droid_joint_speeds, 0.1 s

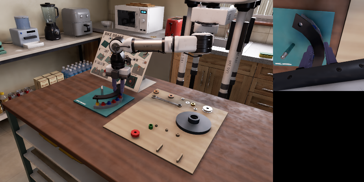R joints -21 101 96 86 79 85 -81, 770 -215 79, 0 0 -100, -28 96 0, 28. Torso joints 662. Base. Camera 1441 361 536, -73 -51 -46, -58 81 2

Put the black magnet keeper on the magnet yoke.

[0.00, -0.01, 0.01, 0.00, 0.01, -0.02, -0.01, 0.99, 0.000, 0.000, 0.000, 0.00]
